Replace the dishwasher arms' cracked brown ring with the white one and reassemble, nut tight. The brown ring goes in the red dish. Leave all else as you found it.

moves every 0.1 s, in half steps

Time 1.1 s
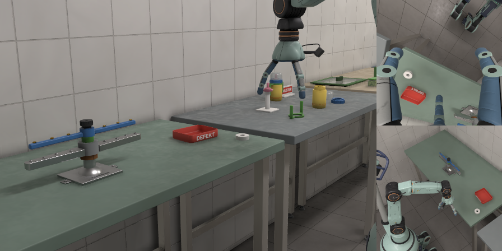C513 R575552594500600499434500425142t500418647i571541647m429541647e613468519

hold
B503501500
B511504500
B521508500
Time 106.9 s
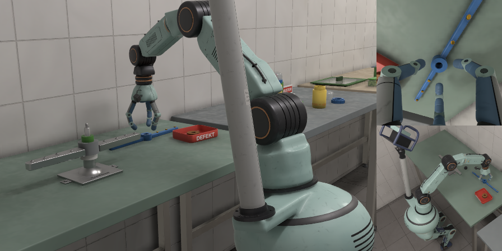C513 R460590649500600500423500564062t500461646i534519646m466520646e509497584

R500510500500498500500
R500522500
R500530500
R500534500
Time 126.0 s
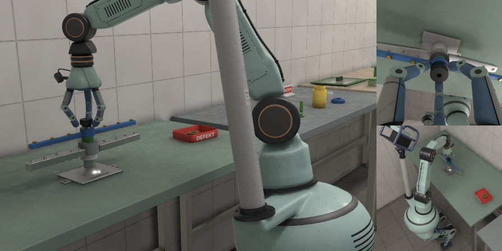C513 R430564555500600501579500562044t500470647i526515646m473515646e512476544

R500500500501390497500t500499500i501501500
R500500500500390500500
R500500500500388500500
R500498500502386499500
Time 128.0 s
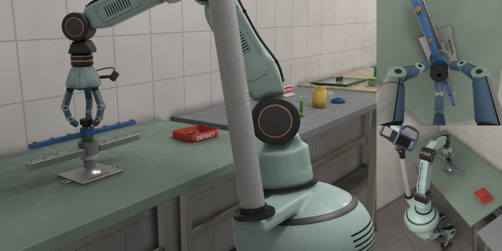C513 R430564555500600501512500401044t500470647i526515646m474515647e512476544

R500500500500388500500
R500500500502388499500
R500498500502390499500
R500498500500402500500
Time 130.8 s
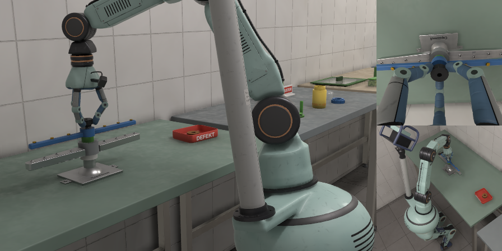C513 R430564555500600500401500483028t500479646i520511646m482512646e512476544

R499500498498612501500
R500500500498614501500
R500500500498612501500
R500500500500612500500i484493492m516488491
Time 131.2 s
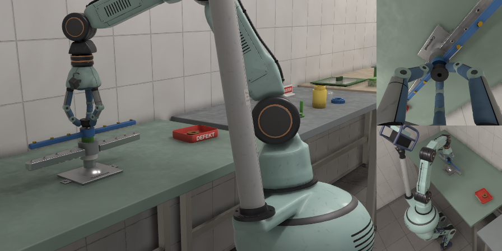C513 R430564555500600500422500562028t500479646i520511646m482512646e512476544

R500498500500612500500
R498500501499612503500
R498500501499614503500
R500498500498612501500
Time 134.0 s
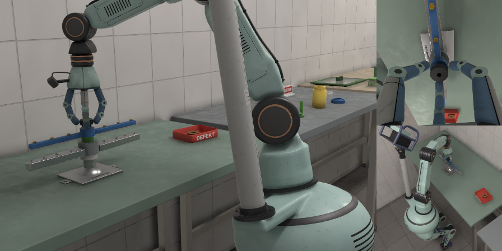C513 R430564555500600500467500594044t500470647i526515646m474515647e512476544

R500500500502388499500
R500500500502388499500
R501500502502390499500
R500500500502388499500
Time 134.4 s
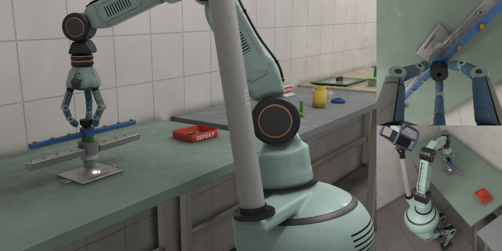C513 R430564556500600501408499539044t500470647i526515646m474515647e512476544

R500500500501388497500
R500500500501388497500
R500500500500388500500
R500500500500388500500
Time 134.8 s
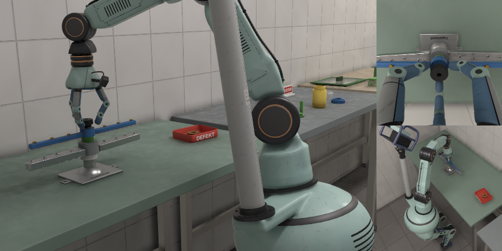C513 R430564555500600500410500457044t500470647i526515646m474515647e512476544

R500500500502388499500
R500500500502388499500
R500500500502386499500
R500500500502388499500
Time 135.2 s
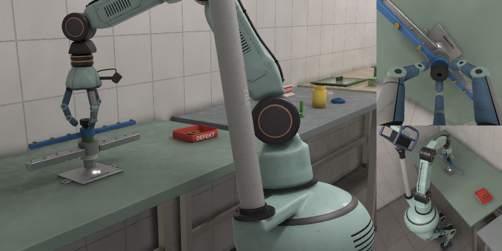C513 R430564556500600501471501404044t500470647i526515646m474515647e512476544

R500500500500390500500
R500500500500388500500
R500500500502388499500
R500500500502388499500
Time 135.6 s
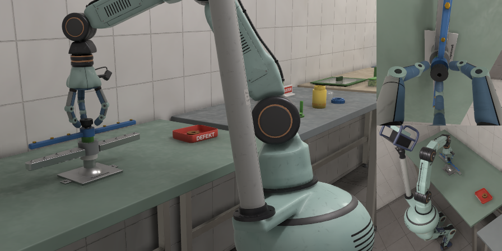C513 R430564555500600500551500414044t500470647i526515646m474515647e512476544

R500500500502390499500
R500500500500402500500
R500500500500420500500
R500500500500454500500
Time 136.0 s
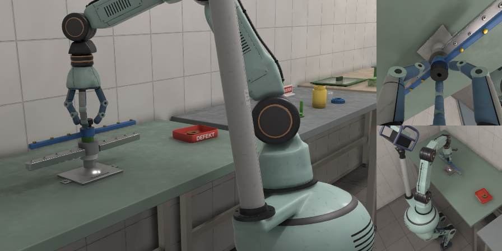C513 R430564555500600500593500464044t500470647i526515646m474515647e512476544

R500500500500484500500
hold
hold
R500500500500502500500t500506500i496498501m505497500
R500500500500504500500
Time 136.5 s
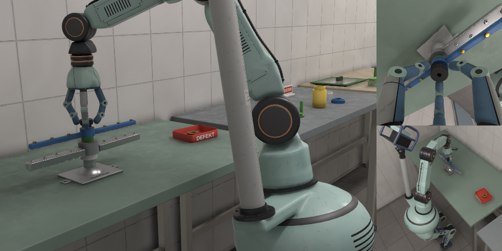C513 R430564555500600500594500466043t500471647i525515647m475515647e512476544

R500500500500504500500t500506500i496498500
R500500500500506500500t500506500i495497500m505497500
R500500500500512500500t500506500i494497500m505497500
R500500500500522500500t500501500i495497500m505497500
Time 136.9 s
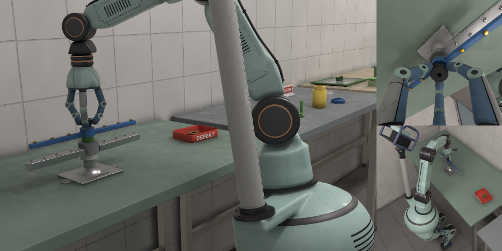C513 R430564555500600500592500461030t500477648i520512647m480512647e512476544

R500500500500556500500t500503499i498499499m502498499
R500500500500592500500t500508497i492495496m508494496
R500500500500608500500t500514494i485492492m514491492
R500500500498612501500t500516493i482490490m517489490
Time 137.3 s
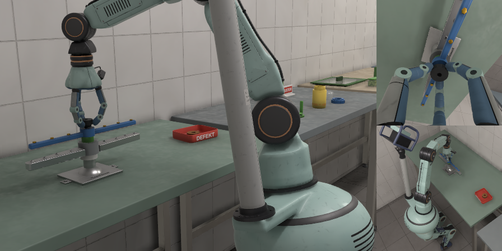C513 R430564555500600500555500417028t500478647i520511647m481512647e512476544

R500500500498612501500
R500500500500612500500m516489491
R500500500500612500500i483491491
R500498500498612501500
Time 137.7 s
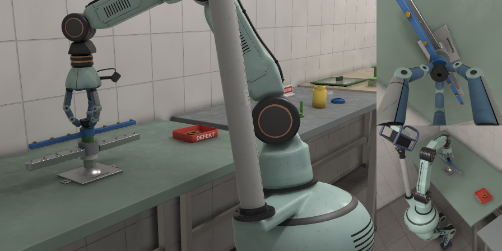C513 R430564555500600501475501403027t500479647i519511647m482512647e512476544

R500498500498612501500
R500500500498612501500
R500500500498612501500
R500498500498614501500
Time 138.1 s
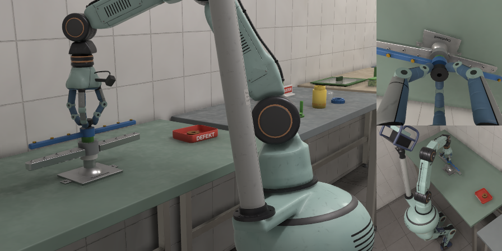C513 R430564555500600500411500454027t500479647i519511647m481511647e512476544

R500500500500612500500
R500500500500610500500
R500498500498612501500
R500500500499612503500
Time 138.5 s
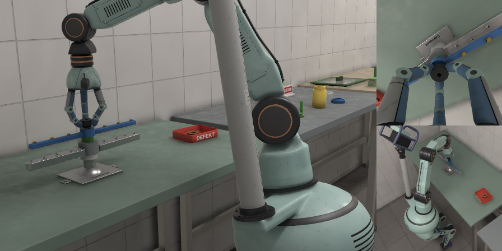C513 R430564555500600500406500535027t500479647i519511647m481511647e512476544

R500500500499612503500
R500498500498612501500
R498498501498614501500
R498500501500614500500
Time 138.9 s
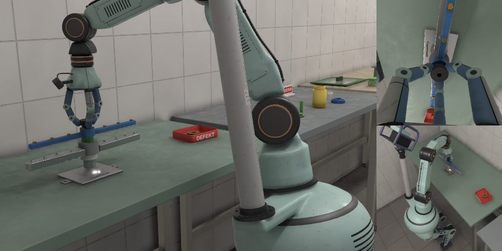C513 R430564555500600500463500593027t500479647i519511647m481511647e512476544

R500500500500612500500
R500498500498610501500
R500498500499612503500
R500500500501612502500
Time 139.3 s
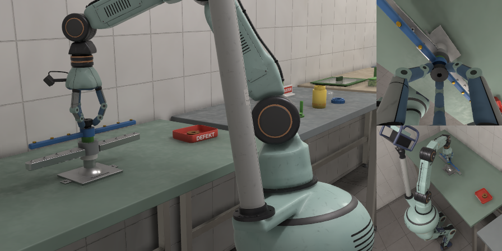C513 R430564555500600500544500590027t500479647i519511647m481511647e512476544

R500500500500612500500
R500498500498610501500
R501498502498602501500
R501500502500584500500
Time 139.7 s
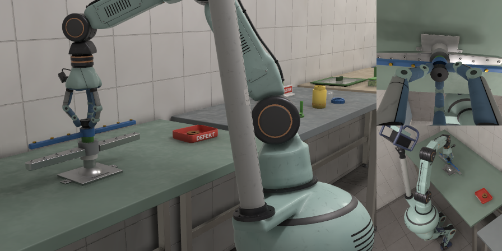C513 R430564555500600500595500531027t500479647i519511647m481511647e512476544

R500500500500550500500
hold
Rm515488491
hold
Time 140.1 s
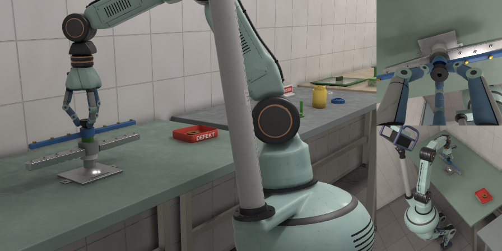C513 R430564555500600500600500509027t500479647i519511646m481511647e512476544

Rt500511495i487493494m512491494
R500498500500498500500t500504498i496498498m504497498
R500498500500494500500t500499500i501500500m499501500
R500500500500486500500t500497500i503501500m498502500
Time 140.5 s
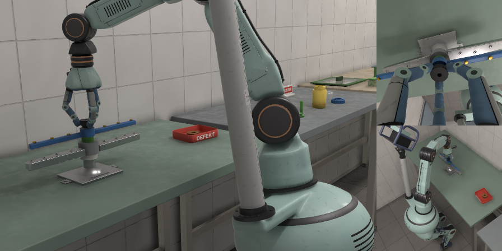C513 R430564555500600500599500511030t500478647i520512647m480512647e512476544

R500500500502472499500t500495500i504502500m496503500
R500500500502438499500t500491500i507504500m494504500
R500500500500406500500t500494500i505503500m495503500
R500500500500392500500m497501500
